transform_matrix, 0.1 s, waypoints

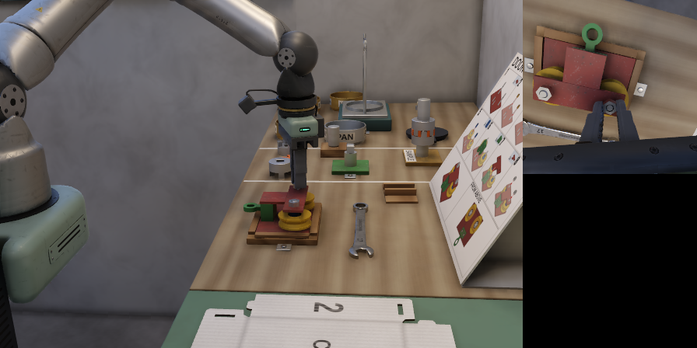R 283 -429 73, 0 0 -100, 95 31 0, 16. Camera -811 -531 459, 94 14 -32, 14 -99 -4
matrix: -0.310 0.951 0.002 0.283 0.951 0.310 -0.001 -0.429 -0.002 0.002 -1.000 0.073; gripper: 0.016

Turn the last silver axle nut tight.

matrix: -0.318 0.948 0.004 0.282 0.948 0.318 -0.002 -0.429 -0.003 0.003 -1.000 0.072; gripper: 0.026
